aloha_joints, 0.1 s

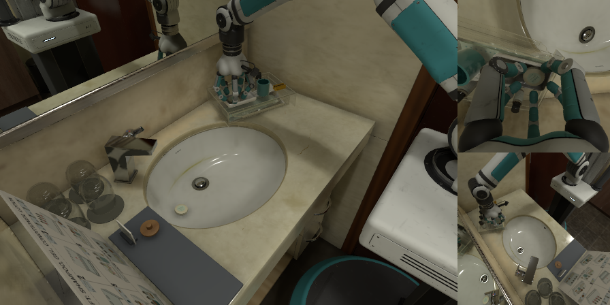R joints 8 48 73 0 59 -36, 712 -89 891, 0 0 -100, 88 47 0, 51, tips 0 -33 146, 32 -11 147, 20 27 147, -20 27 147, -31 -10 147. Torso joints 643. Base. Camera 149 565 1416, 50 -54 -68, -76 -65 -4
[0.137, 0.839, 1.267, 0.002, 1.037, -0.633, 0.32, 0.000, -0.033, 0.146, 0.032, -0.011, 0.147, 0.020, 0.027, 0.147, -0.020, 0.027, 0.147, -0.031, -0.010, 0.147, 0.643, 0.000, 0.000, 0.000]

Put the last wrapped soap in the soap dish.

[0.136, 0.806, 1.261, 0.002, 1.076, -0.631, 0.32, 0.000, -0.033, 0.146, 0.032, -0.011, 0.147, 0.020, 0.027, 0.147, -0.020, 0.027, 0.147, -0.031, -0.010, 0.147, 0.643, 0.000, 0.000, 0.000]
